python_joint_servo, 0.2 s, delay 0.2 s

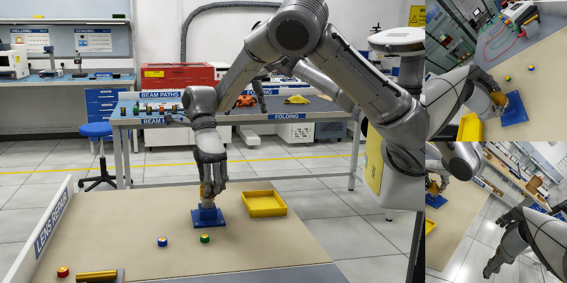R joints 100 61 -56 113 -94 90 -118, 509 -84 1043, 0 1 -100, 97 24 0, 104, tips 9 -10 133, 25 112 135, 7 113 135, -11 113 131. L joints 132 42 -134 104 132 -86 172, 570 248 908, 0 0 -100, 51 -86 0, 32, tips 15 -27 134, 25 -75 136, 6 -75 136, -11 -67 131. Torso joints 525. Camera 396 1100 1282, 18 -94 -28, -98 -18 0
right.servo_j([1.743, 1.068, -0.974, 1.975, -1.644, 1.567, -2.059])
right.gripper.move(0.104)
right.move_thumb(0.009, -0.010, 0.133)
right.move_index(0.025, 0.112, 0.135)
right.move_middle(0.007, 0.113, 0.135)
right.move_ring(-0.011, 0.113, 0.131)
left.servo_j([2.311, 0.732, -2.332, 1.820, 2.298, -1.508, 3.007])
left.gripper.move(0.032)
left.move_thumb(0.015, -0.027, 0.134)
left.move_index(0.025, -0.075, 0.136)
left.move_middle(0.006, -0.075, 0.136)
left.move_ring(-0.011, -0.067, 0.131)
torso.move(0.525)

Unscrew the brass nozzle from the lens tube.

right.servo_j([1.743, 1.068, -0.974, 1.975, -1.644, 1.567, -2.058])
left.servo_j([2.351, 0.792, -2.323, 2.006, 2.045, -1.413, 2.826])
left.gripper.move(0.036)
left.move_thumb(0.014, -0.023, 0.134)
left.move_index(0.026, -0.077, 0.136)
left.move_middle(0.006, -0.077, 0.136)
left.move_ring(-0.011, -0.071, 0.131)
